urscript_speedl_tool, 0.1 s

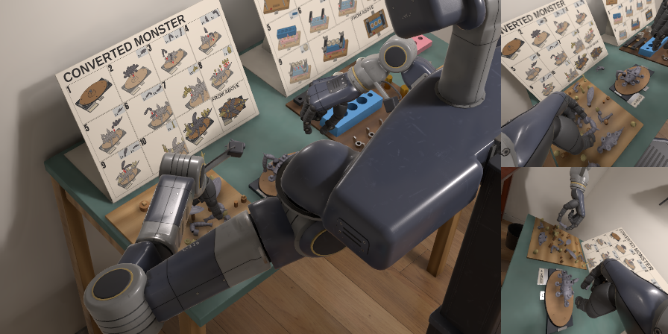R 153 1196 1221, -19 98 6, -97 -17 -17, 7, tips 15 31 124, 15 62 126, 7 44 74, -9 40 65, -21 39 59. L -55 1225 1033, 37 93 -2, 38 -17 -91, 19, tips 15 -23 124, 15 -70 126, 7 -43 69, -10 -41 63, -22 -39 56. Base. Camera 1345, 1 73 68, 100 -1 0

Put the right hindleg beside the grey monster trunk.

speedl(in_tool([0.138, 0.139, -0.055, -0.44, -0.17, 0.05]), a=5) # right
rq_move(237) # right
set_thumb([0.000, 0.000, 0.000]) # right
set_index([0.000, 0.000, 0.000]) # right
set_middle([0.000, 0.000, 0.000]) # right
set_ring([0.000, 0.000, 0.000]) # right
set_little([0.000, 0.000, 0.000]) # right
speedl(in_tool([0.178, -0.125, 0.055, -0.32, 0.97, 0.46]), a=5) # left
rq_move(245) # left
set_thumb([0.000, 0.000, 0.000]) # left
set_index([0.000, 0.000, 0.000]) # left
set_middle([0.000, 0.000, 0.000]) # left
set_ring([0.000, 0.000, 0.000]) # left
set_little([0.000, 0.000, 0.000]) # left
set_base([0.000, 0.000, 0.00])
